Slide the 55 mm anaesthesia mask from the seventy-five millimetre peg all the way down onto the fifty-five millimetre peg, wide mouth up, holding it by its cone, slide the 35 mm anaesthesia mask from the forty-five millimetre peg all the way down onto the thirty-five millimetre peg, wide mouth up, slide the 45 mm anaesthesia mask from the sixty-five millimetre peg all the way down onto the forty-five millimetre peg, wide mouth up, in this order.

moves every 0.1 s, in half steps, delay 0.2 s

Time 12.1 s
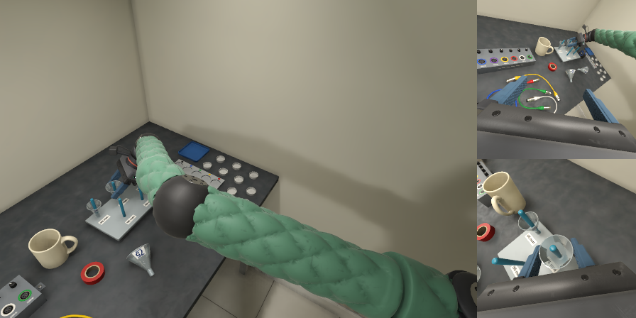C540 R399691422439571464448500586054e484602336 L416638277486552584590471533110e461698150

R504478502
R503452500
R503424500e507478508
R503408500
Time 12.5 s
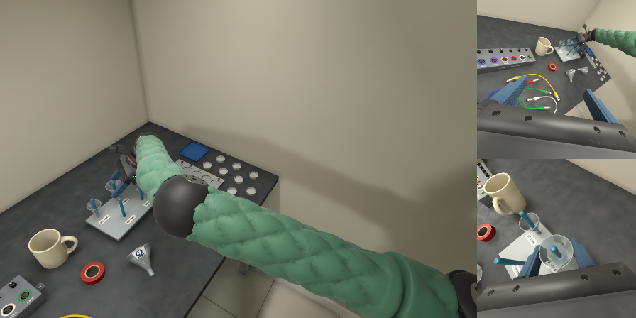C540 R400690422439571464448500586054e484601336 L416638277486552584590471533110e461698150

R504404499
R506420495
R509444489
R517468474e501486486
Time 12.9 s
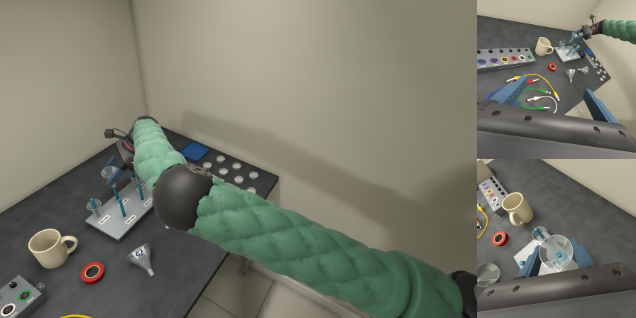C540 R400672422439571464448499586054e486591333 L416638277486552584590471533110e461698150

R527486458
R536502447
R539508442
R536512447
